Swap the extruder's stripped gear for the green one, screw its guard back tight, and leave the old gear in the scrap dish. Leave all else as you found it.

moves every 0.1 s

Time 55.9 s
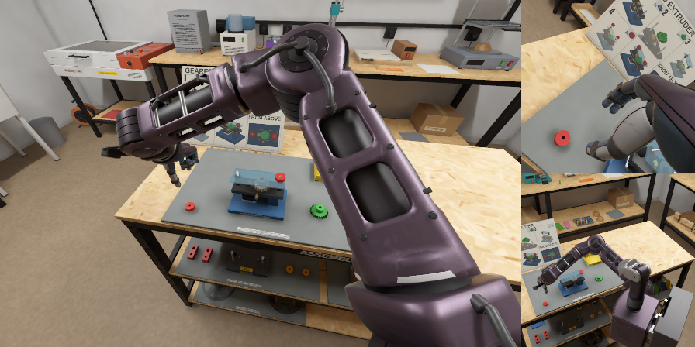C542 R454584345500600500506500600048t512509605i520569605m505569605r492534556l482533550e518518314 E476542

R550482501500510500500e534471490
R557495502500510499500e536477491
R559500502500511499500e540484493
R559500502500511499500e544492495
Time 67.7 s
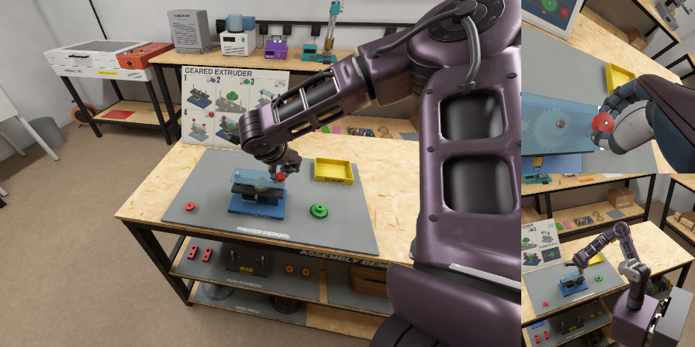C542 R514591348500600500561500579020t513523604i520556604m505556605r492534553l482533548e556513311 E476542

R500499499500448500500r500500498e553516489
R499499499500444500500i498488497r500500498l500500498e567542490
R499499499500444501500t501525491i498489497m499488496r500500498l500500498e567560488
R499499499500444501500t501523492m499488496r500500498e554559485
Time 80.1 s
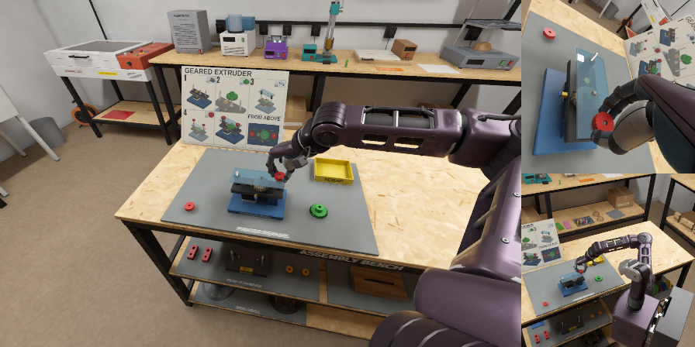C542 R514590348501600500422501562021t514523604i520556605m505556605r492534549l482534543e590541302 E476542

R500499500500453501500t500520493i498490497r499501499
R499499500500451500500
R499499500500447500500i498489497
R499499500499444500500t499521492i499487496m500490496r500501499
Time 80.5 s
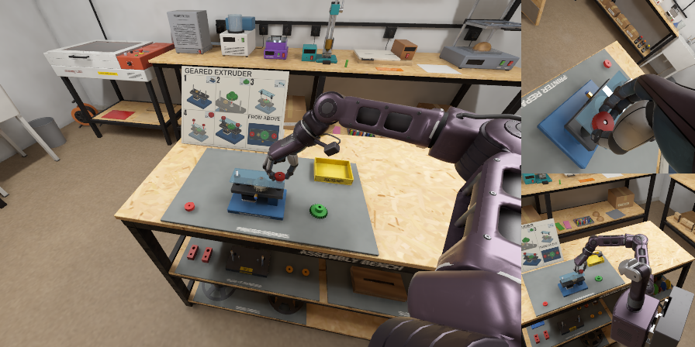C542 R514590348500600501400501492021t514523604i520557605m504557604r491535548l482535543e585543308 E476542

R498499500499444500500t499520493i499488496e462500527
R498499499499460501500t500509498i499494499m500495499e469493519
R498499499499483500500t501499500i499501500m500501500r500499500
R499499499500513499500t500497500i499503500m500503500
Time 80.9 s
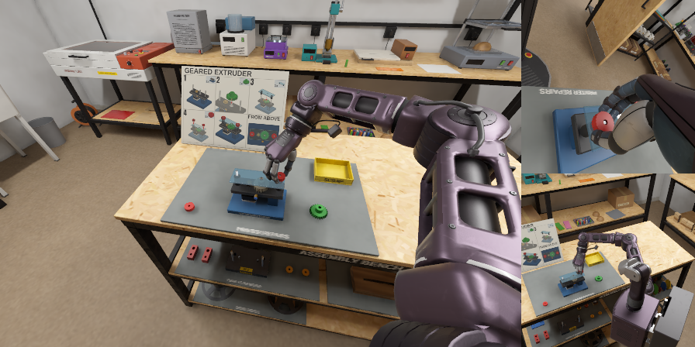C542 R514590348499600500420499440022t514522604i520557605m504557605r492535547l482535543e574542315 E476542

R499499499500539499500t500496500i499504500m500504500
R500499498500553500500
R499499498500556500500i500502500m500501500e532497474
R498499498500552500500t500498500i501500500r500500501l500500501
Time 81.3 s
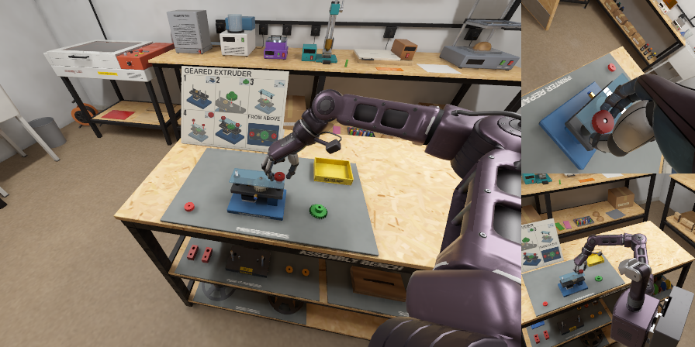C542 R514590349501600500400501505029t514519604i519561605m504561605r492535547l482535543e586542306 E476542

R498499498500548501500l500499502
R499499498500546501500t499499500m501501500r500499505l500498504e509502491
R499499499500545500500i500501500r500499504l500499503e504507498
R499499500500547500500
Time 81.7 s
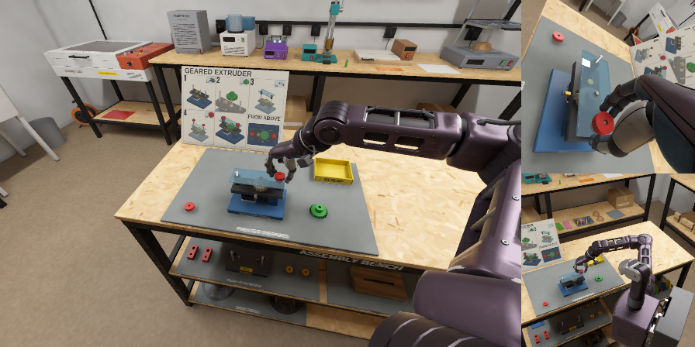C542 R514590348500600500428500569031t513518604i520561605m505561605r492534551l482533546e590542303 E476542

R499500500500550500500r500500502l501499502
R498500500501553500500l501499502
R498500500500556499500r500500502l501499502e461469522
R497500500500556499500r500500502e447446518
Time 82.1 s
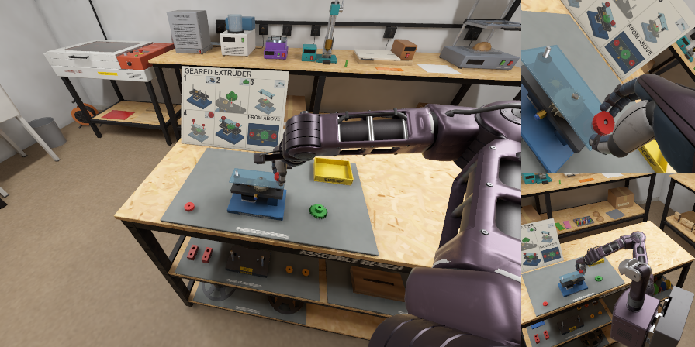C542 R513591348499600499498501600032t513517604i520562605m505561605r492533553l482532548e580536310 E476542

R499499500500556499500l500500501e435436510
R501498500500556498500t499503500i500497500m500497500l500501502e431443503
R502497500501539498500t499504500i500495500m500496500r500500501e450464498
Ri500495500e477484497
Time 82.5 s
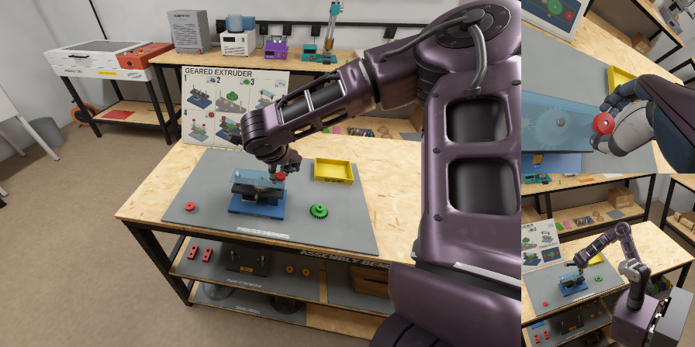C542 R514590348500600500566500576027t513520604i520559605m505559605r492533555l482533550e556514312 E476542

R501499499500503499500t500503500i500496500m500496500
Rt500502500i500499500m500499500
Rt501513497i499495498m500495498r500501498l500500498
Rt502523493i498490497m500491497r500500497
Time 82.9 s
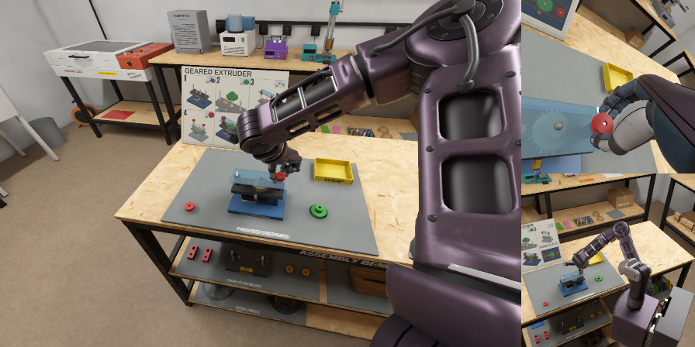C542 R514590348500600500567499574023t513521604i520556605m505557605r492534555l482533550e553512311 E476542

R500499499500499500500t503526490i498487496m499489495
R500499499500482500500r500500498l501500498
R500499499500459500500t502526490i498486496m499487495r500500498e538505490
R500499499499447501500r500500498l501500498e557522489
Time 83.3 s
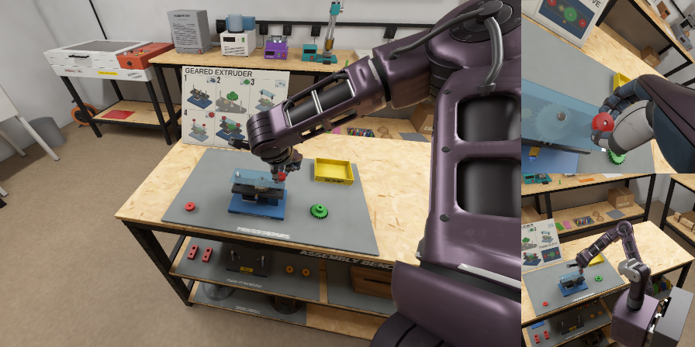C542 R514590348500600500542500591020t514523604i519556605m504556604r492534552l482533547e561513310 E476542

R499499499499444500500m501488496r500500498l500500498e566547491
R499499499500443500500t500524491i499487496m501489496r500500498e566562488
R500499499501444501500t500522492i499488496m501490496r500500498l500500498e552558484
R500499499501448501500t500521493i499489496r500501498
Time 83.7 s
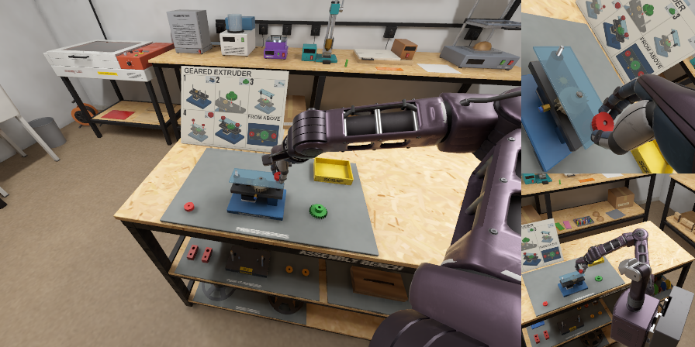C542 R513590348500600499462501592021t513523604i520555605m505556605r492533550l482533545e585535305 E476542

R500499499501450501500t500519494i499490497m500491497l500501498
R500499500500452501500t499518494i499491497m500492497e509518496
R500499500500453500500t499517495r500501499
R500500500500453500500l500501499
